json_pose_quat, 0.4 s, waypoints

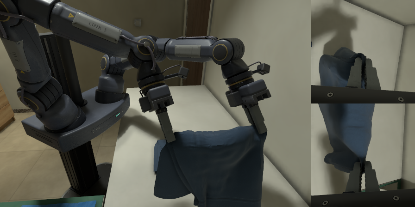R 577 -199 1088, 49 -29 -82, 52 -65 55, 6. L 774 -57 1088, 54 -26 -80, 49 -68 55, 5. Base. Camera 713 -521 1364, -42 78 -46, 88 47 -1
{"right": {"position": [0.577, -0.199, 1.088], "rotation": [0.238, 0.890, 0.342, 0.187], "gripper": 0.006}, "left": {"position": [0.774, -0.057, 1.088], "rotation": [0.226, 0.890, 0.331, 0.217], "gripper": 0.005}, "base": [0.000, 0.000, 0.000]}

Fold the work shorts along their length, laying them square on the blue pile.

{"right": {"position": [0.584, -0.191, 1.086], "rotation": [0.264, 0.891, 0.317, 0.188], "gripper": 0.004}, "left": {"position": [0.791, -0.061, 1.086], "rotation": [0.253, 0.888, 0.309, 0.227], "gripper": 0.003}}
